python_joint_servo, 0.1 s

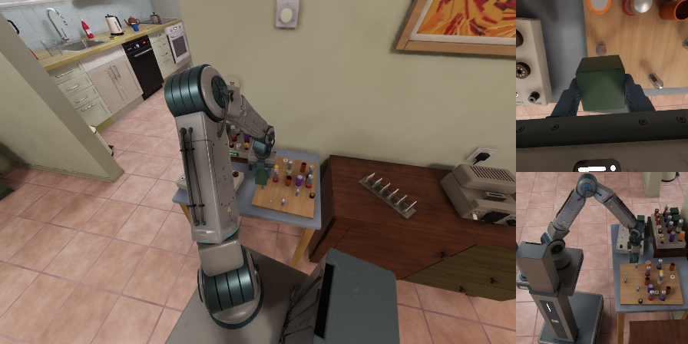R joints 50 34 -34 113 27 42 -22, 165 -453 147, 0 0 -100, -98 -20 0, 53. Torso joints 541. Base. Head -67 47. Camera -45 77 772, 27 -63 -73, -92 -40 0
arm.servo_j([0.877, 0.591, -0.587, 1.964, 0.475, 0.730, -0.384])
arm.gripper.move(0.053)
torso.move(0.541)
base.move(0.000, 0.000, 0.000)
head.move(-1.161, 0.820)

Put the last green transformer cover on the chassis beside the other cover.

arm.servo_j([0.775, 0.625, -0.588, 1.892, 0.479, 0.773, -0.236])
arm.gripper.move(0.043)
head.move(-1.160, 0.820)
